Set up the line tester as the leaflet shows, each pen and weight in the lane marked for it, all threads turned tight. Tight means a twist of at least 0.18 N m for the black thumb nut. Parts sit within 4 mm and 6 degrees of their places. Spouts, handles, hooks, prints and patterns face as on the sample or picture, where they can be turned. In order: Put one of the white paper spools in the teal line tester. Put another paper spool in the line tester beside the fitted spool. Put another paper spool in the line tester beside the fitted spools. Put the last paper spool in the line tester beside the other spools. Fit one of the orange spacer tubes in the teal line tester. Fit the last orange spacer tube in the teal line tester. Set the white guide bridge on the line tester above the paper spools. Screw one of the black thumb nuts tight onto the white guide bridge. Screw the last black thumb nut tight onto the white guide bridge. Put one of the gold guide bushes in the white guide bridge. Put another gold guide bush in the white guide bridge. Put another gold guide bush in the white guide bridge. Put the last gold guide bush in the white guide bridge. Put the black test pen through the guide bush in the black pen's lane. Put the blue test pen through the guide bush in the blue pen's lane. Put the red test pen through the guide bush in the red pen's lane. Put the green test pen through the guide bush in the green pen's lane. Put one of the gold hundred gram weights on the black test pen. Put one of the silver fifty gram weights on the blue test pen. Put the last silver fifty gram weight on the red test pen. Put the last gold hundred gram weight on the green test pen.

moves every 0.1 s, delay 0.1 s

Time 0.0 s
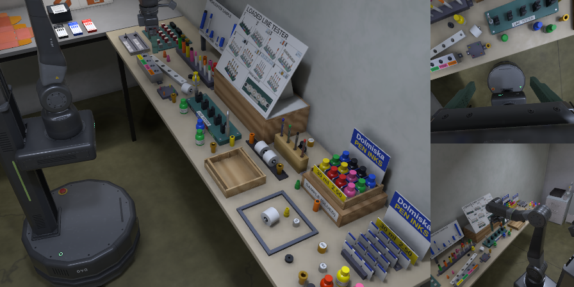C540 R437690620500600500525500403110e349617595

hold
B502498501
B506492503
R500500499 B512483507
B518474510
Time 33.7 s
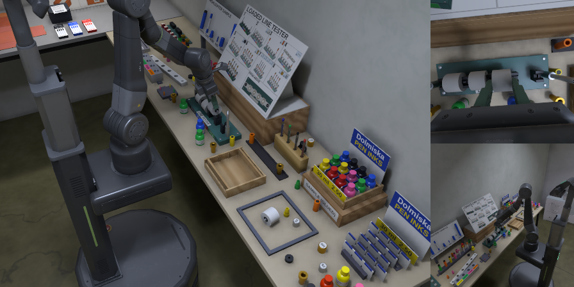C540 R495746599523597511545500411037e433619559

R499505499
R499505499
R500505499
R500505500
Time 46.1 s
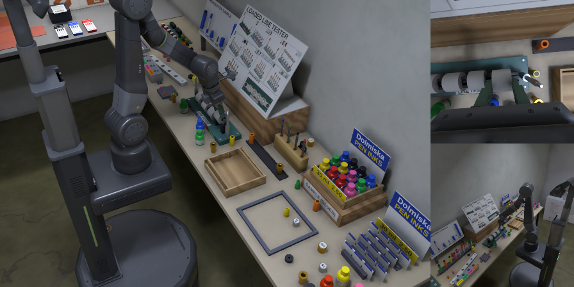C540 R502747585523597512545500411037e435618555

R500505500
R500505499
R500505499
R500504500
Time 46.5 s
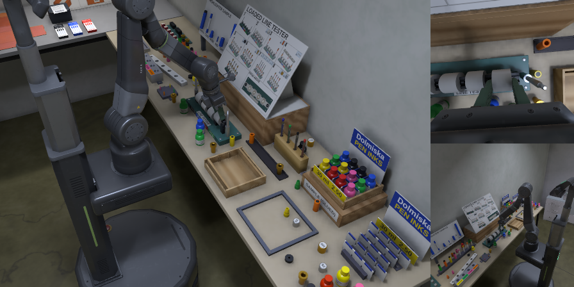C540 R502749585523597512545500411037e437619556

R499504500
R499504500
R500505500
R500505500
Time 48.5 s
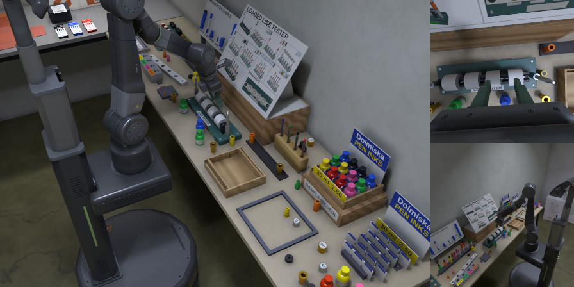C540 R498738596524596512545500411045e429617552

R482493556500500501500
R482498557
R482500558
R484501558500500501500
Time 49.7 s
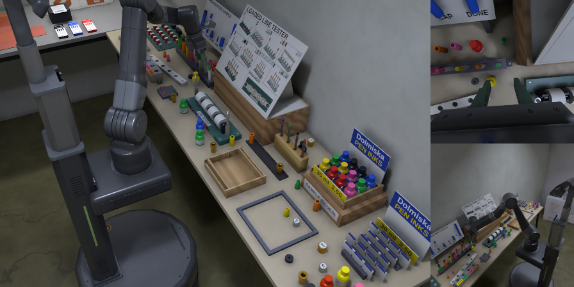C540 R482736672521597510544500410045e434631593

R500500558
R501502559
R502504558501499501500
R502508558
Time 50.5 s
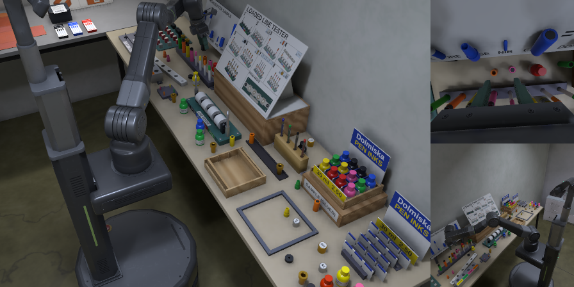C540 R483745720519598509545500411045e438665629

R501519509
R500509501500500500500
R500502499
hold
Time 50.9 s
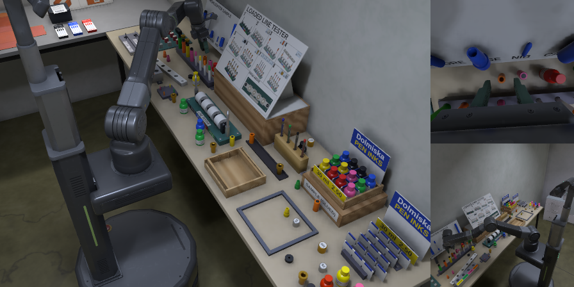C540 R483752725519598509545500411045e438675635

hold
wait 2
R499498498
hold
hold
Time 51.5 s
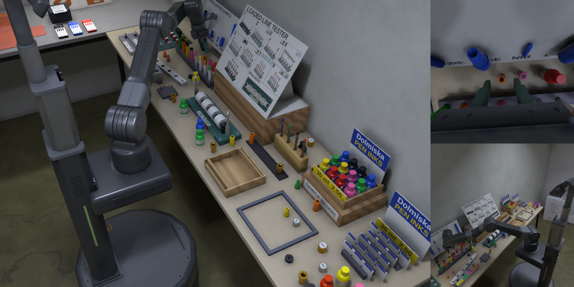C540 R483752725519598509545500411045e438675635

hold
R499507499501500500497
R499516500
R499523500
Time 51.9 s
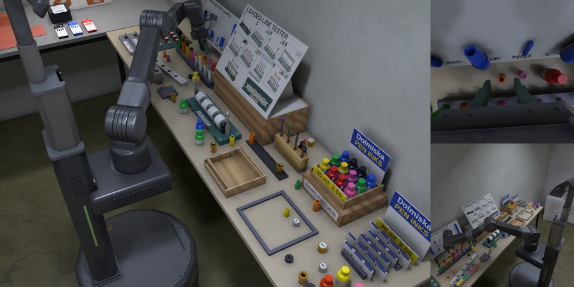C540 R483754725519598510545500411045e438675635

R499524500
R500520499500500500497
R500514499
R500506499501500500497
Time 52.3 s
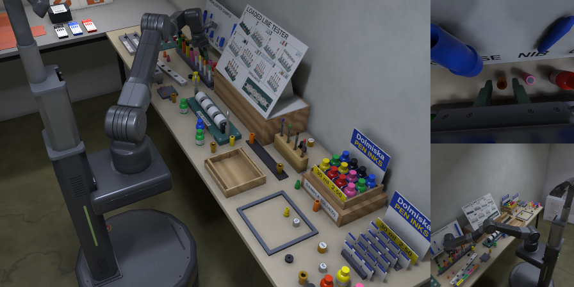C540 R483764725518598509545500411039e439679637

hold
R499499499500500500497
hold
R500499499
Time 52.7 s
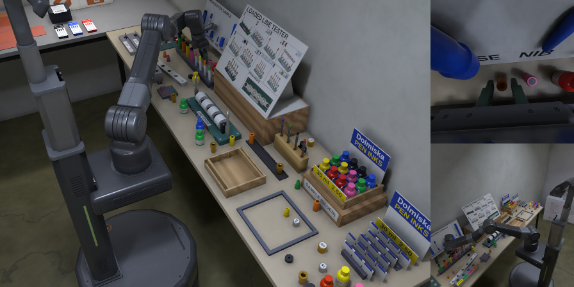C540 R483765725518598510545500411033e439680638

R500498498500500500479
hold
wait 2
R500498499
R500490499
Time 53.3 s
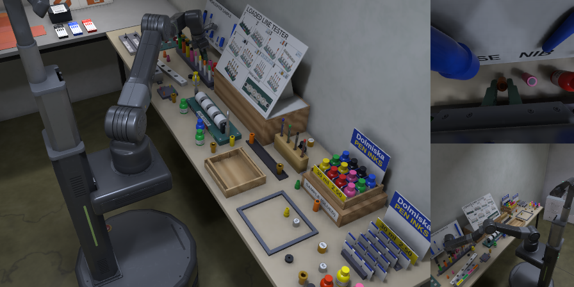C540 R483765725518598510545500411019e439680638

R500480497
R499466492501500500500
R498455487
R497450477
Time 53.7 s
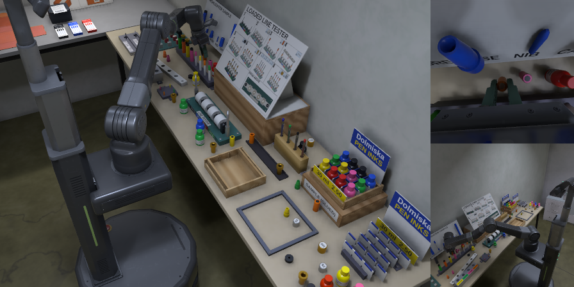C540 R483757724518598510545501411019e438675635

R497452467
R497458457
R496465450
R495473445
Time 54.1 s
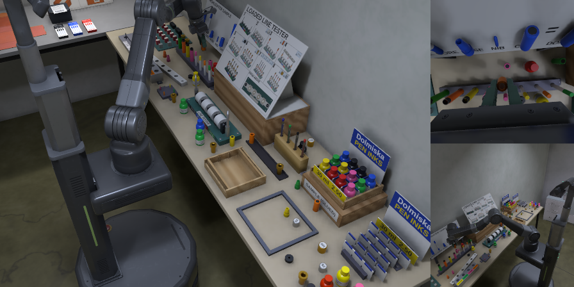C540 R482738711518598511545501411019e437656623

R494479443
R494485441499501500500
R495489440
R495491440499500500500
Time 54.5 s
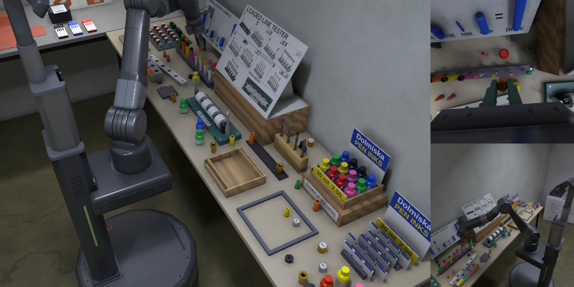C540 R480728687519598511545501411019e434637603

R495492439
R494493439
R494493440
R495495444
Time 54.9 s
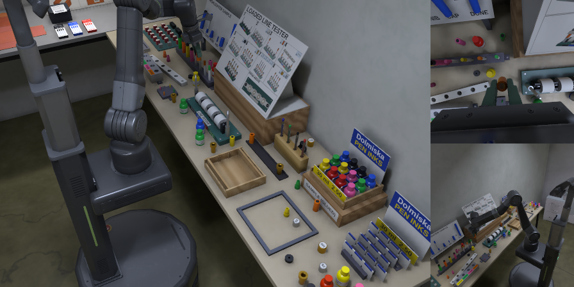C540 R478725662519598510545501411019e430625582

R496499449
R497504462
R498506477
R499505490
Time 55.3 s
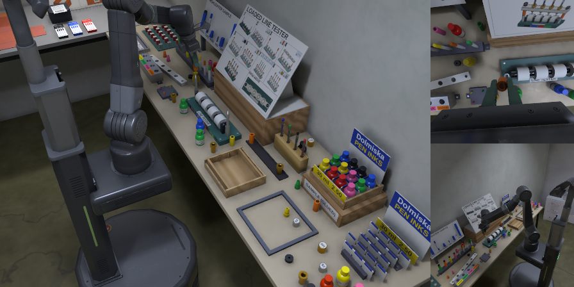C540 R476725641519598510545501411019e426619566

R500502497
hold
hold
hold
hold
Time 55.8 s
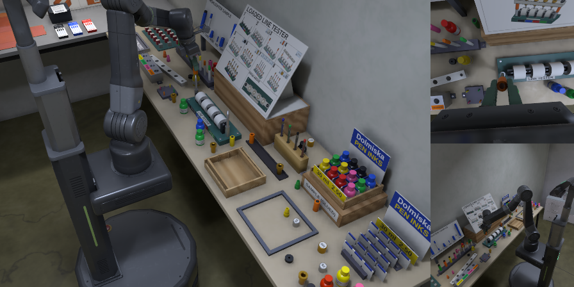C540 R476726638519598510545500411019e426619565

hold
R500500500
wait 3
R501506499
R502513499
R501517499
R500517500
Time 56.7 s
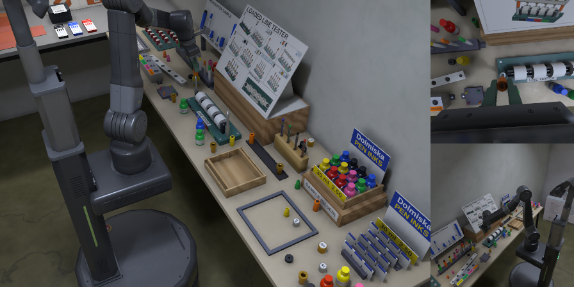C540 R476729638519598510545500411019e427620567

R500517500
R500518499
R500519499500500499500
R500517499
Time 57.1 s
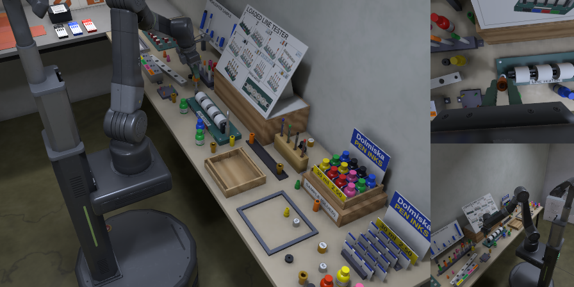C540 R476736639518598510545500411019e429621572

R501517499
R501516499
R501515500
R501510500
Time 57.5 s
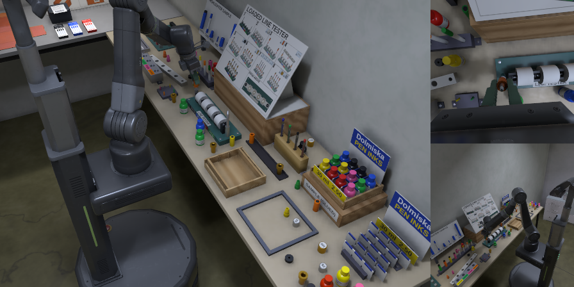C540 R476744638519598510545500411019e430623577

R501505499
R501502499
hold
hold
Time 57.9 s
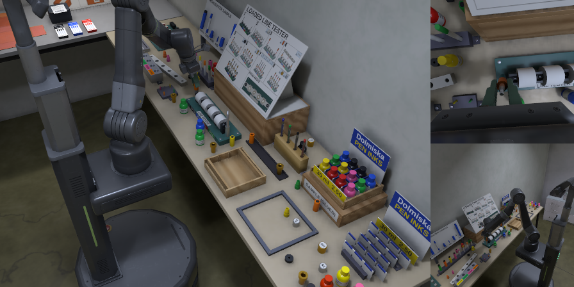C540 R476747638519598510545500411019e431624579

R500500499
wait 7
R500500499500500500512
hold
hold
hold
hold
hold
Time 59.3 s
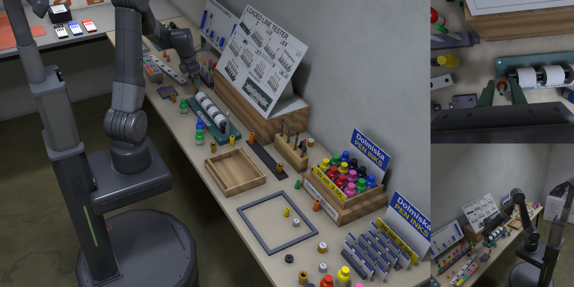C540 R476747638519598510545500411031e431624579

R500497499
R500490499
R500481499
R500469499
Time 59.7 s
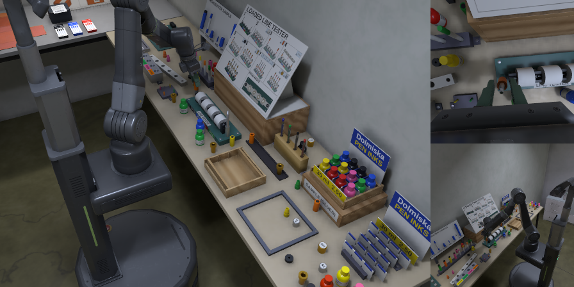C540 R476744638519598509545500411031e430623577

R502461497
R507464491
R514475482501499499500
R524488470
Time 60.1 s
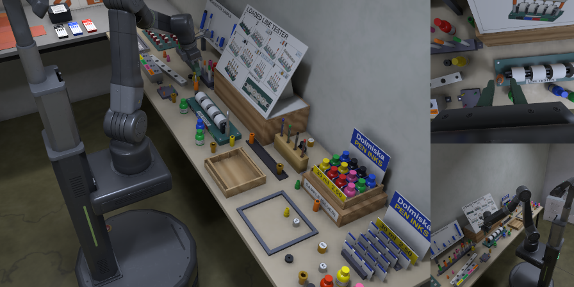C540 R478730636520598510545500411031e427620567

R532498460501497498500
R535506456501495497500
R535511455502495496500
R536514456502495496500
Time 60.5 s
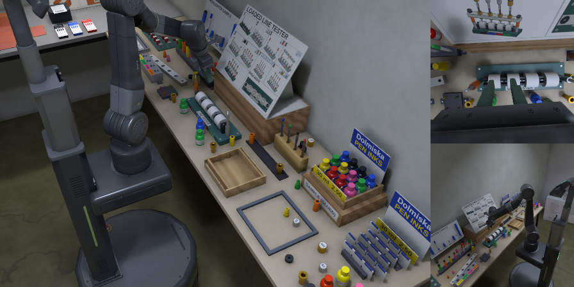C540 R490729622521597513549500413031e428618559

R536515456502494495500
R536515456502494495500
R536514456502494496500
R536515456502494496500
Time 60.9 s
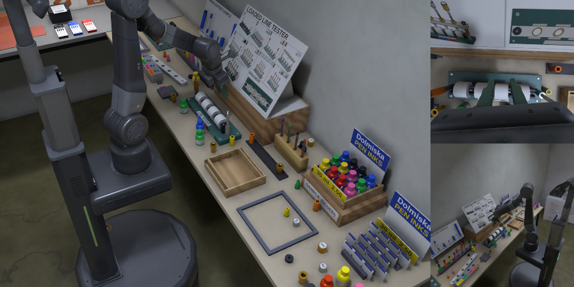C540 R507736601526595519557501418031e432618555

R536515456502494496500
R536515456502494496500
R535516457502495496500
R532517460502497497500
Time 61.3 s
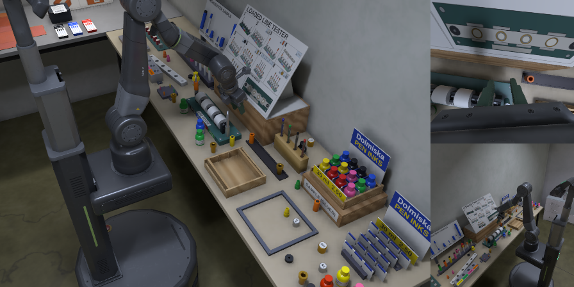C540 R522743582529592525564501423031e442620554

R528517465501498498500
R519516476
R510513487
R503507495
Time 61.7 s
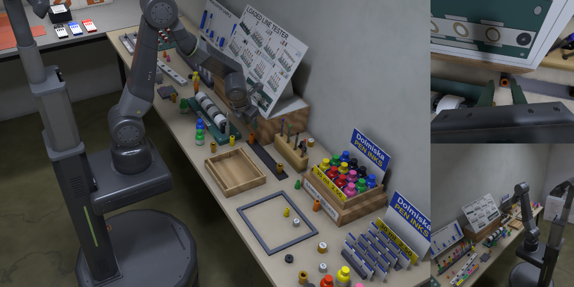C540 R532749570530591527566501425031e455623552

hold
R499499500
hold
hold
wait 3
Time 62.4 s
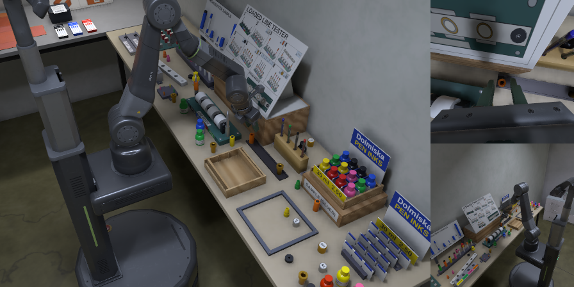C540 R533751569531591527566500425031e457624552

R498507501500499500500
R498516501
R498523500
R498525500
R499521500
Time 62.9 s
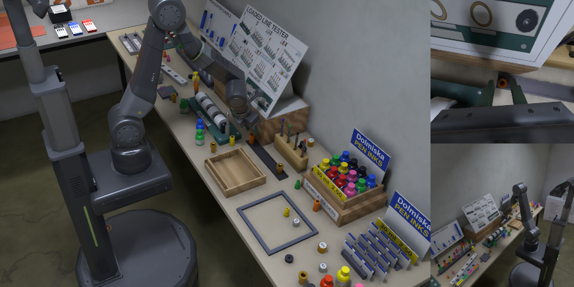C540 R533757569530591527567500426031e462626553

R500515500
R499507499
hold
R499499500
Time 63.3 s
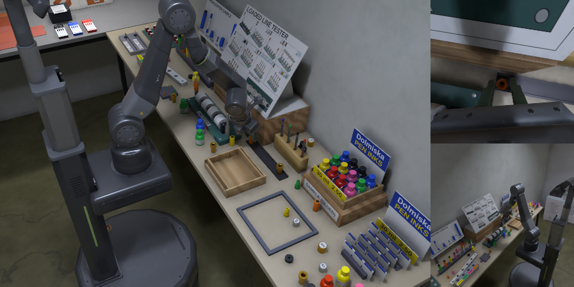C540 R533764569530591527567500426031e468629555

hold
R499500500500500500482
R499500500
hold
hold
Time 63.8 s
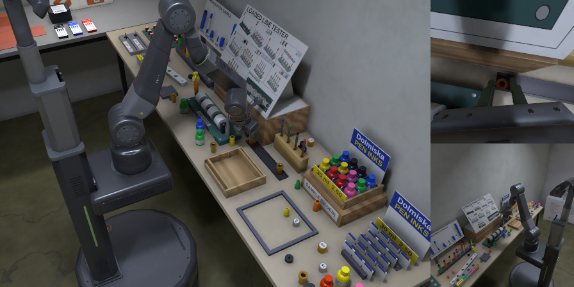C540 R533764569530591527567500426023e468629555

R499498500
R499490500
R499480500
R498466500500501500500
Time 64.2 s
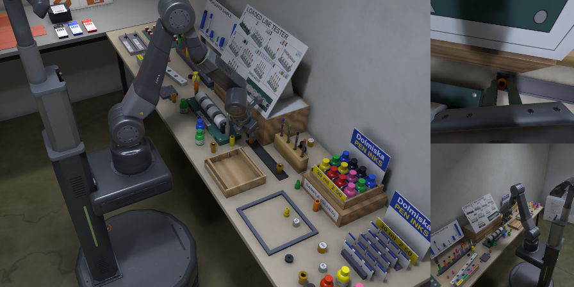C540 R533763569530591527567500426018e467629555

R496454500500503500500
R491446501500506499500
R486444502500510499500
R478449504500512500500
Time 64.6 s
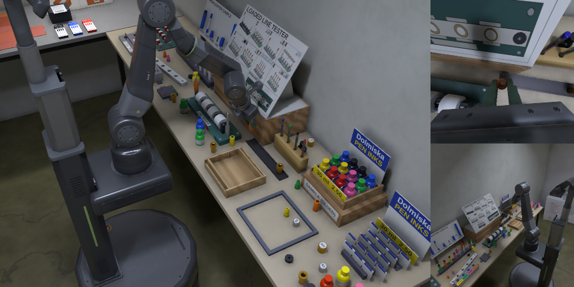C540 R532748569531591526564500424018e450621551

R469457505500512500500
R461470507500510500500
R458483508500509500500
R467496506
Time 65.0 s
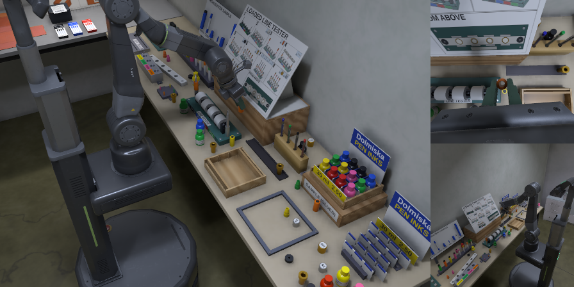C540 R519726571536591520550499413018e425616544

R480504504501502501500
R491505502
hold
hold
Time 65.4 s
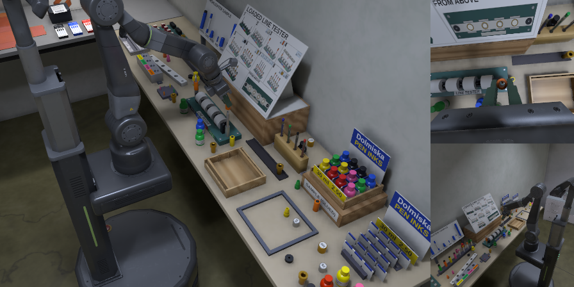C540 R509726573536591519545500411018e417616540

hold
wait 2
R501501500
hold
hold
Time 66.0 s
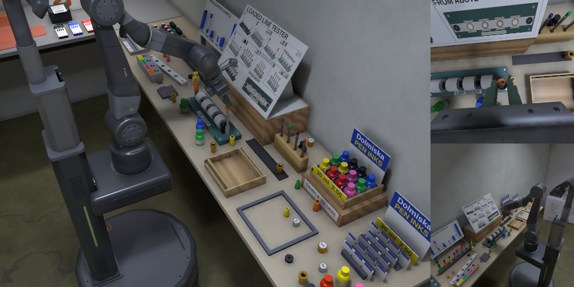C540 R509726573536591519545500411018e418616540

hold
R500506500
R500513500500500499500
R500517500
R499518500
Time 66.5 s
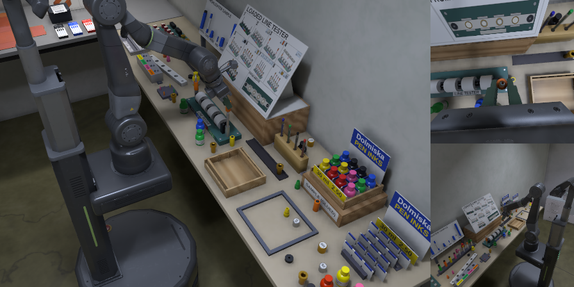C540 R509729573537591519545500411018e420616542

R500518500
R500518500
R500519500
R500518500
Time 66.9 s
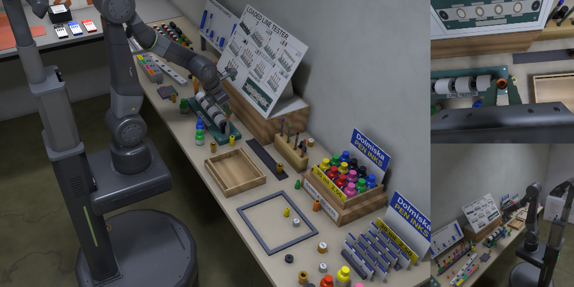C540 R509737573537591519545500411018e426617545

R500517500
R500516500
R500513500
R500510500
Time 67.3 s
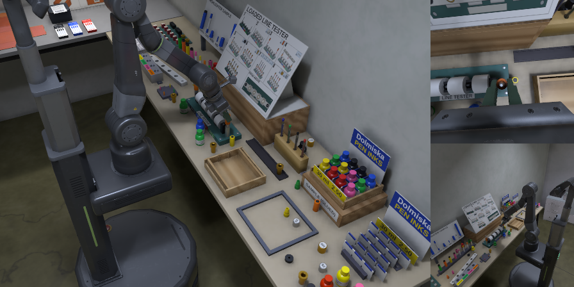C540 R509744573537591519545500411018e433617549

R500505500
hold
hold
R500500500500501500522
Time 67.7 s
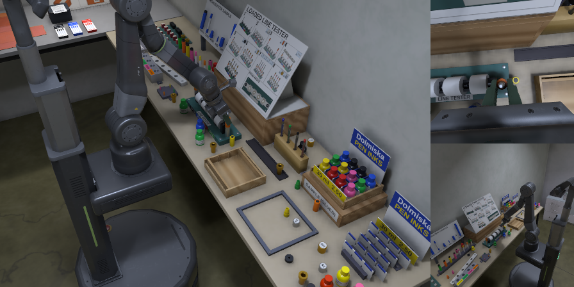C540 R509747573537591519545500411018e435618551

hold
hold
hold
R499498500
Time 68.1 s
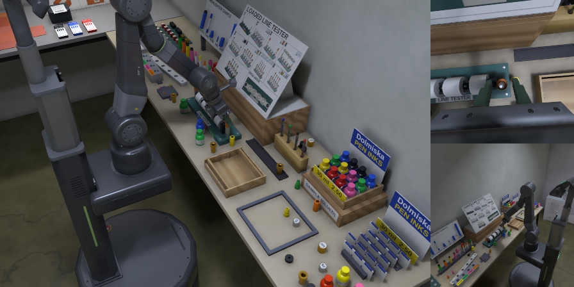C540 R509747573537591518544500410040e436618551

R499490500
R499480500500499500500
R497465503500498499500
R492454507500497500500
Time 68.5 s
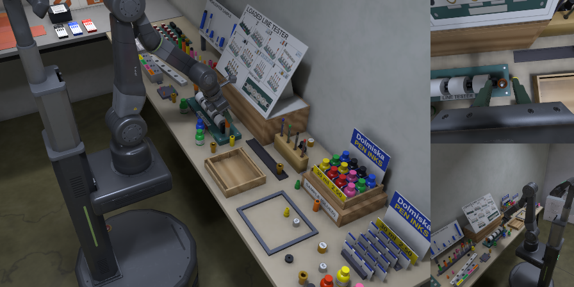C540 R509741573537591519545500411040e431617549

R484456513500495500500
R476467521500493500500
R470483533500489500500
R465497543500485500500
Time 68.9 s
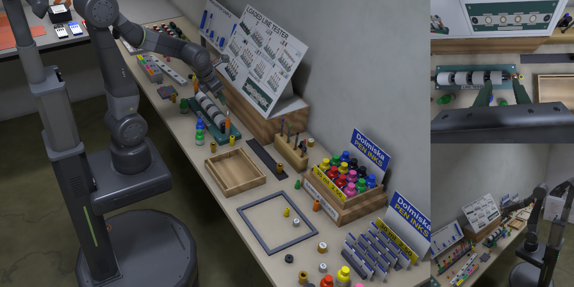C540 R501725581536591522553499415040e414616538

R465504551500481501500
R467505555500478501500
R469506558500476501500
R469506559500476501500
